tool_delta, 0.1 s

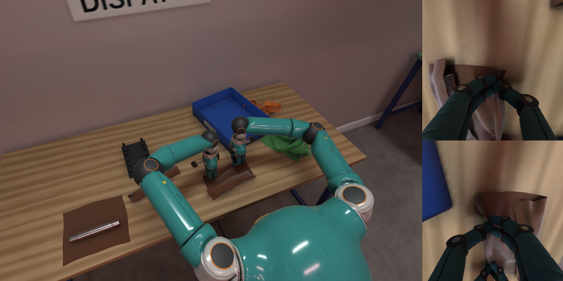R 125 938 759, 0 100 0, 52 -1 -85, 0, tips 0 -8 146, 12 4 147, -12 4 147. L 4 958 695, 1 100 -2, -37 2 93, 0, tips 0 9 147, 12 -3 148, -12 -2 148. Base. Camera 977, 1 72 69, 100 -1 0

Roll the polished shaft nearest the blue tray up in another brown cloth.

R499501495t500510496i500492497m500493497 L501499495500501499500t500488495i500509496m500508496
